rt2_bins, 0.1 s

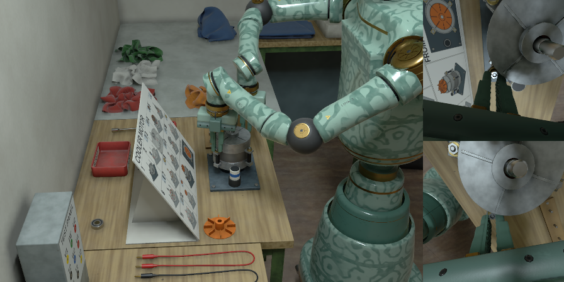R 439 -34 117, -1 1 -100, 96 -26 -1, 9. L 539 74 118, 1 0 -100, -97 26 -1, 9. Base. Camera 635 1354 946, -5 -84 -53, -100 7 -1

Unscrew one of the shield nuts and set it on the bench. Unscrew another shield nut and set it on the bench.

0 128 128 128 128 129 113 199 129 128 128 128 128 113 199 128 128 128
